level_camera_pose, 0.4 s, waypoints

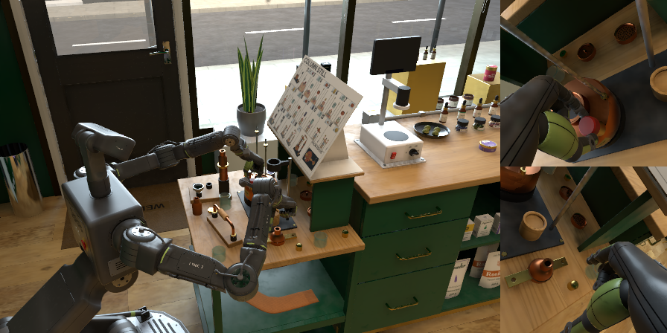R 94 922 1210, 0 100 0, 63 0 78, 72, tips 15 -12 123, 15 106 124, 6 44 75, -10 40 67, -21 39 59. L 4 936 1508, -10 99 -7, -90 -12 -43, 12, tips 15 -27 124, 15 -64 125, 7 -45 63, -10 -43 56, -22 -42 51. Base. Camera 1074, 0 50 86, 100 1 0
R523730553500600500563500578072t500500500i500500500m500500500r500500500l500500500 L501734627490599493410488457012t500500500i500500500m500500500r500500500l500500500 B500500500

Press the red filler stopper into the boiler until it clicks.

Rl500500501 L501734627490599493410488457019t500505500i500495500
